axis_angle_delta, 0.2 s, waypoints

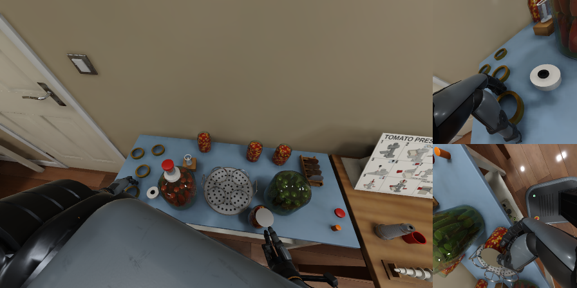R 273 -111 128, 79 59 -15, -9 -14 -99, 16, tips 17 31 123, 25 63 125, 6 63 125, -13 40 66. L 183 524 17, 0 0 -100, -92 -38 0, 90, tips 17 6 124, 28 -100 125, 6 -100 125, -13 -40 67. Base. Head 25 53. Camera 117 31 769, 55 25 -80, 42 -91 0

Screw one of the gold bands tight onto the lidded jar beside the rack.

right position: 0.0 -0.1 1.1; rotation: 0.97 0.07 -0.23 2.2; gripper: 1.6; thumb: 0.0 0.0 0.0; index: 0.0 0.0 0.0; middle: 0.0 -0.1 0.0; ring: 0.0 0.0 0.0
left position: 0.0 0.0 0.0; gripper: 9.0; thumb: 0.0 0.0 0.0; index: 0.0 0.0 0.0; middle: 0.0 -0.1 0.0; ring: 0.0 0.0 0.0
base: 0.0 0.0 0.0
